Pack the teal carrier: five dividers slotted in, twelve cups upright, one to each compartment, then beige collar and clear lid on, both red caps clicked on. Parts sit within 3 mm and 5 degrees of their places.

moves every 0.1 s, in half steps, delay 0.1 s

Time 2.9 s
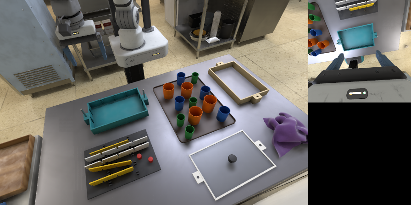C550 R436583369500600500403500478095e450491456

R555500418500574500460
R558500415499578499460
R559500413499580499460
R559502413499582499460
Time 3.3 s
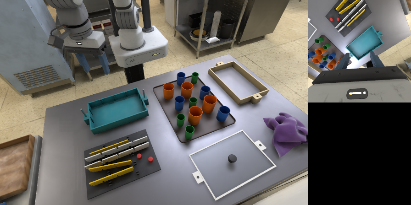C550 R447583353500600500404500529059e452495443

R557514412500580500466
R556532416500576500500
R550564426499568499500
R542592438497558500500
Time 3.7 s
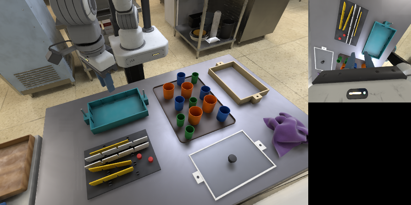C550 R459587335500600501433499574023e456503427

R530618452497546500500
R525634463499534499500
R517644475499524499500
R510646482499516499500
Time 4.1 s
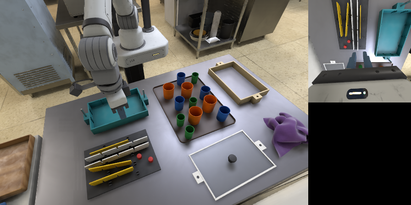C550 R465611326500600501458499591020e459514413

R505644491500510500500
R503636497500506500500
R501610499
R500578500497502500500
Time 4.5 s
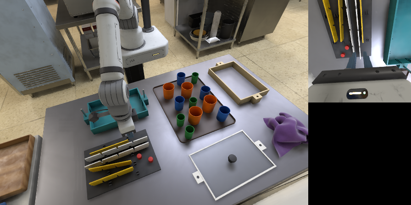C550 R467640324500600501465499594020e460527401

R500540500
hold
hold
hold
hold
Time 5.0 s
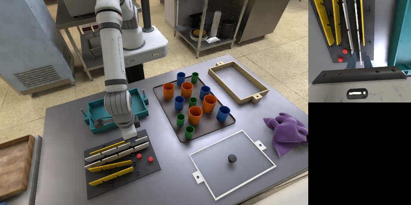C550 R467647324500600500465500594020e461532398

R499516501
R499534501
R499546501
R500546500
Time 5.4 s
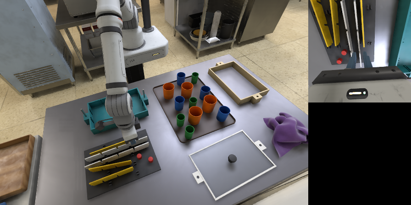C550 R467652324500600500465500594020e461533397

R499536501
R499526501
R500512500
hold
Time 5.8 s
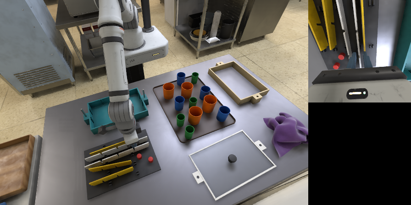C550 R466658324500600500465500594020e461538394

hold
R500498500500500500480
hold
hold
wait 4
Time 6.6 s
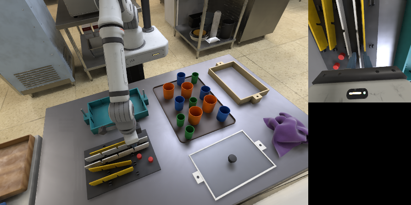C550 R467658324500600500465500594017e461538394

hold
hold
hold
R499476501
R500448503
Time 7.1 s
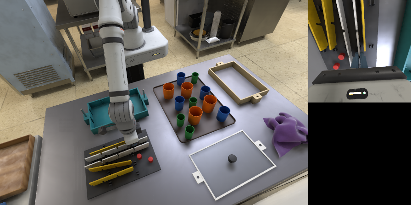C550 R467658324500600500465500594003e461538394

R499410507
R495390520
R488390556
R481412596
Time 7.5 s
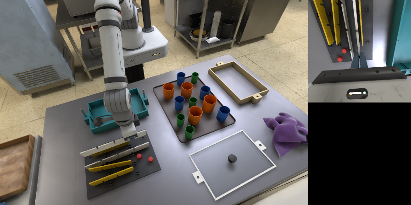C550 R466643326500600500465500594003e460528400

R477442625
R474468637
R471486643503498500500
R470496645
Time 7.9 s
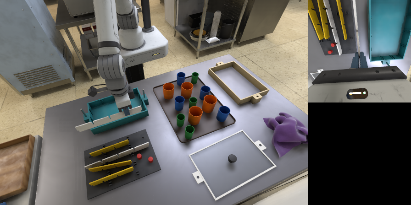C550 R462630348500600499465501594003e458510418

R473502645
R474512640
R477538619
R481566590501498501500
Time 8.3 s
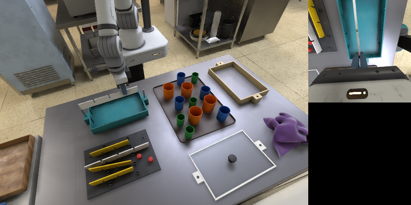C550 R456630376500600500464500593003e455499435

R490576550
R497564519
R500538503
hold
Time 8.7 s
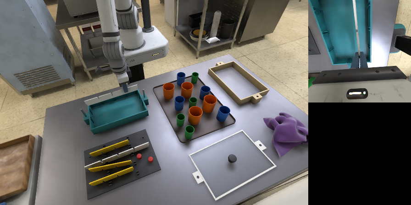C550 R453643389500600500464500593003e454501431

hold
hold
hold
R500512497496500504500
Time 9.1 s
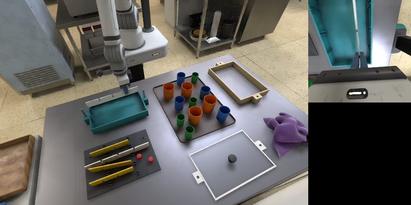C550 R453645389500600500464500593003e454502429

R498524496495502509500
R500530497
R501528499
R501524501
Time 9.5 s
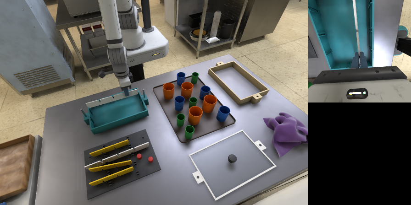C550 R453649388496600498464500593003e455505425

R504520501
R504516501
R501516501
R501518501501500496500
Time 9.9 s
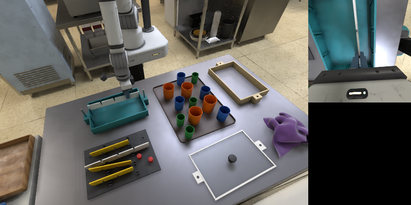C550 R453653388496600498464500593003e455507421

R501520501503500494500
R500518500503500494500
R500514500501500496500
R500510500
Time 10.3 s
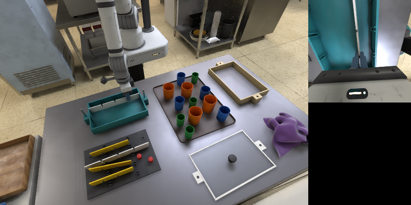C550 R453657388499600499464500593003e454510418

R499506501
R500502500500500500500
hold
hold
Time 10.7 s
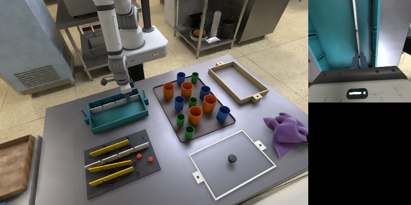C550 R453659388500600500464500593003e453511417

R500500500500500500511
hold
hold
hold
hold
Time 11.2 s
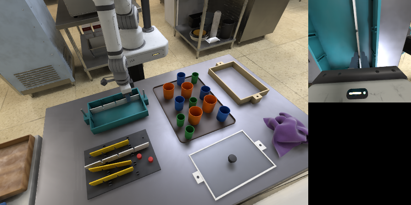C550 R453659388500600500464500593014e453511416

hold
R500486500
R500462500
R502440480500500500506
R505432446
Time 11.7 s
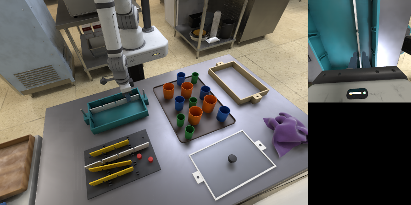C550 R453656388500600500464500593014e453509419

R510446405
R514472373
R515492358
R516500350
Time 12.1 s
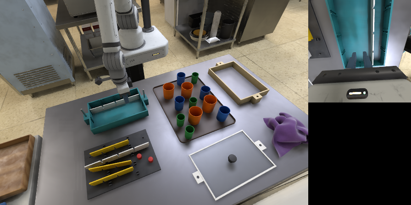C550 R455645371500600500464500593020e455507421

R516500353
R516500353
R514502355
R515502358
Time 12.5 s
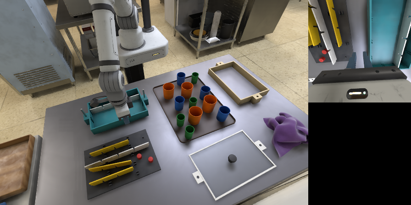C550 R459645342500600500464500593020e457520407

R513506380
R509512412
R506512449
R502508477
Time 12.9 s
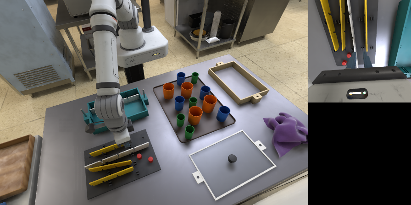C550 R462646318500600501464499593020e458536395

hold
hold
hold
R500516500
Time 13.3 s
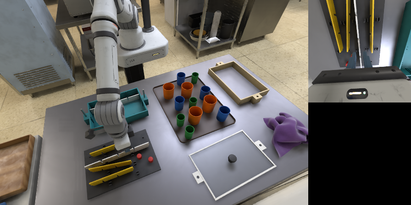C550 R462647315500600500464500593020e458539393

R500532500
R500546500
R500544500
R500536500
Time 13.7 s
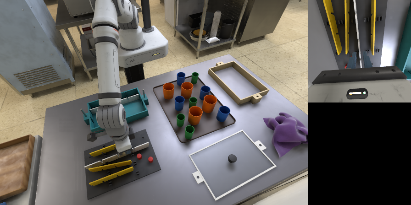C550 R462653315500600500464500593020e458542392

R500524500
R500512500
hold
hold
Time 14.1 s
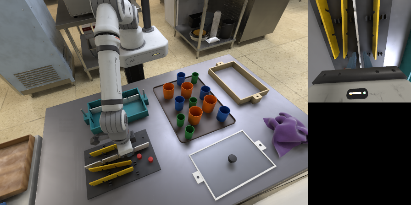C550 R462658315500600500464500593020e458545390

R500500500500500500480
hold
hold
hold
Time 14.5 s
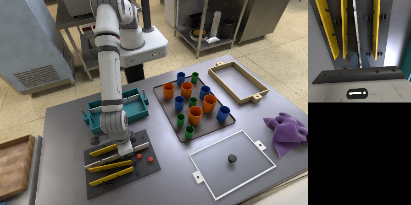C550 R462658314500600500464500593008e458545390

hold
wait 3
R499474501
R499448507
R494428540
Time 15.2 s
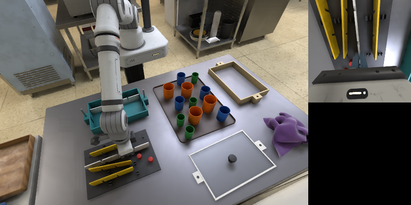C550 R462657315500600500464500593003e458544391

R489430579
R481450614
R478474636
R476494647
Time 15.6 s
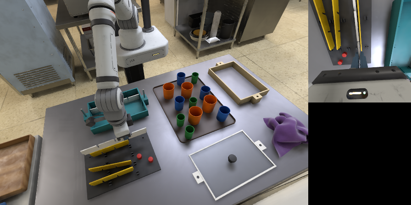C550 R460644328500600499464501593003e457527401

R476498647
R477500643
R479502631
R483508603
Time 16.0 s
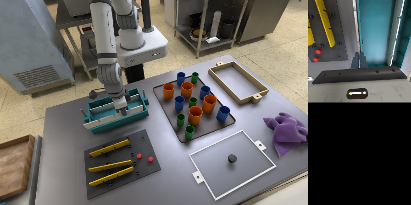C550 R455644357500600499464501593003e454512415

R488512570
R495510536
hold
R500500500
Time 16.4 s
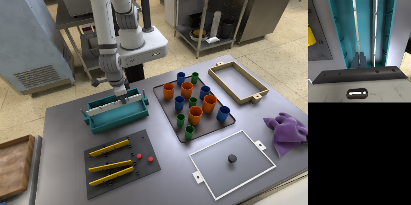C550 R452645373500600500464500593003e453507422

hold
hold
hold
R497510500497500506500
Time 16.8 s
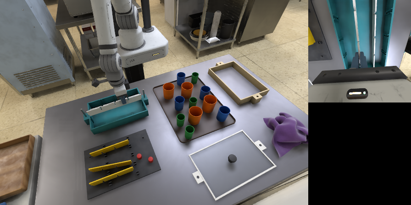C550 R452646373500600500464500593003e453507421

R499520499495500509500
R501528499496498507500
R501528499
R501524501
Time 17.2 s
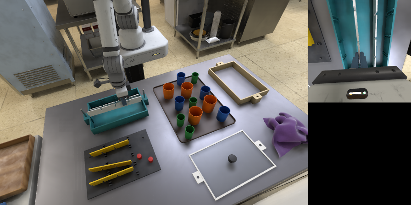C550 R452649372496600498464501593003e454509419

R503520503
R503516503
R501518501501500499500
R501520501501500496500
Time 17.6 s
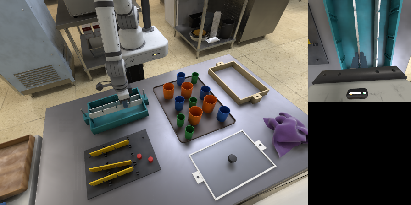C550 R452653372496600497464501593003e455512416

R500522500503500494500
R500518500503500494500
R500514500501500496500
R500510500
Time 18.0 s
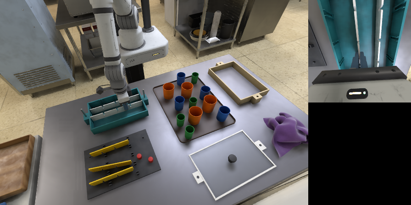C550 R452657373499600499464500593003e453514413

R500506500
R500502500501500499500
hold
hold
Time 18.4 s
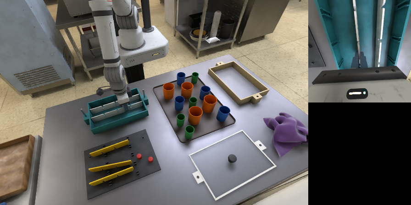C550 R452659373500600499464501593003e453515412

hold
R500502500500500500511
hold
hold
hold
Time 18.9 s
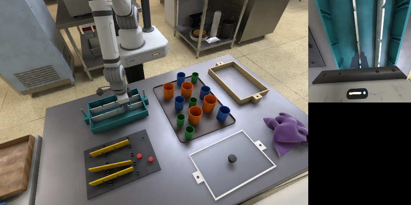C550 R452659373500600500464500593011e453515412

hold
hold
R500486500
R500462500
R499440483500502497500
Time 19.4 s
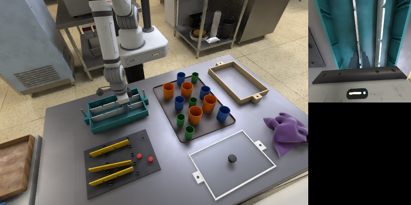C550 R452658372500600500464500593014e453515412

R502428453501504496500
R502438413501506496503
R503464379503508494500
R504490361504510493500
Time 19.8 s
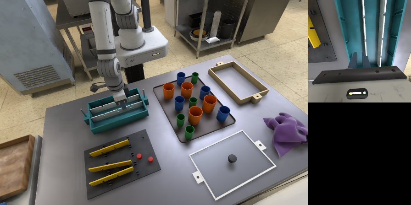C550 R453646364502600500466501594017e453511417

R503502355504512493500
R505502357501512493500
R505500357501510493500
R505500357502510491500
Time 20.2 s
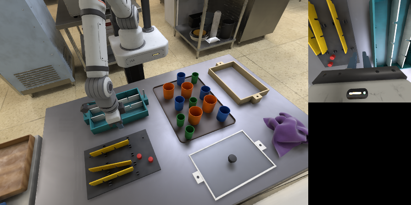C550 R454644335507600502473500596017e452524404

R504502361501510493500
R503506382500510494500
R502512413498506496500
R501514450498504496500
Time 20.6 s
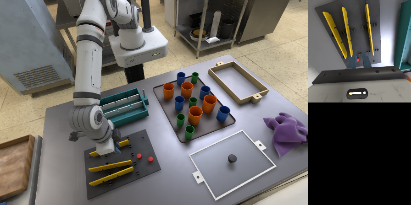C550 R455644308512599504480499598017e451545390

R500508479
hold
hold
hold
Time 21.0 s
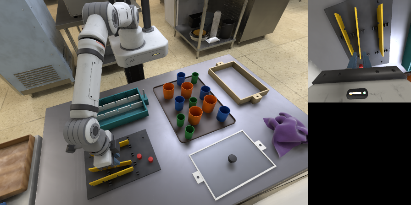C550 R455646302514599503482500598017e450554387

R501520501
R504538501
R504552501
R503546500
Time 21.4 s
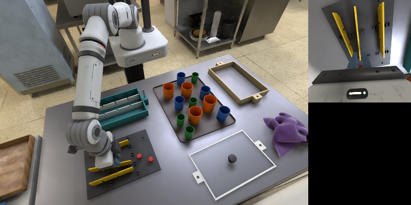C550 R455650302514599503482500598017e450555386

R500538503
R500524500
R500512500
hold
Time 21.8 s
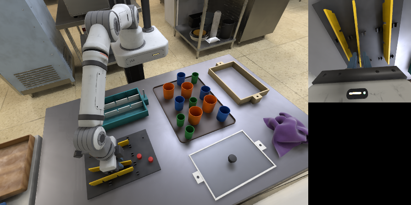C550 R456658302514599503482500598017e450559385

hold
R499500501500500500483
hold
hold
R500498500
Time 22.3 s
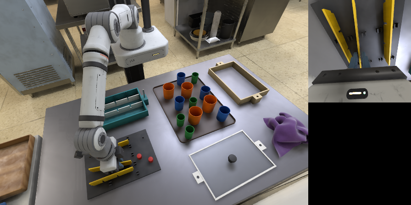C550 R456658302514599503482500598008e450560384

hold
hold
hold
R500474500
R500448506500504500500
